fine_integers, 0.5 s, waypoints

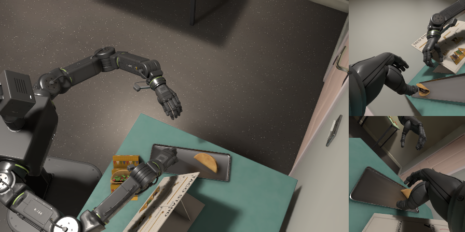R 605 15 101, 25 21 -95, 30 91 28, 47, tips 13 9 105, 20 69 105, 5 69 105, -8 34 55, -18 33 50. L 579 181 163, 45 -54 -71, -46 55 -70, 52, tips 13 -7 104, 17 -71 105, 3 -71 105, -10 -71 102, -23 -73 92. Base. Camera 747 -636 1592, -9 49 -87, 98 19 0
60534,1455,10134,4981,28594,3683,4726,1257,935,10462,2021,6904,10527,534,6936,10549,-820,3370,5532,-1777,3305,5004,57915,18076,16252,-9154,25269,-10379,5161,1309,-680,10400,1728,-7116,10529,306,-7086,10488,-1035,-7147,10208,-2346,-7329,9211,0,0,0

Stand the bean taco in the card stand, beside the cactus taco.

72575,8392,6765,7040,23833,1762,4741,1256,905,10463,2023,6878,10526,536,6907,10545,-821,3372,5545,-1756,3306,5007,57910,18138,16258,-9150,25271,-10397,5192,1296,-698,10398,1724,-7112,10531,309,-7101,10491,-1031,-7135,10208,-2340,-7326,9212,-12,-17,0
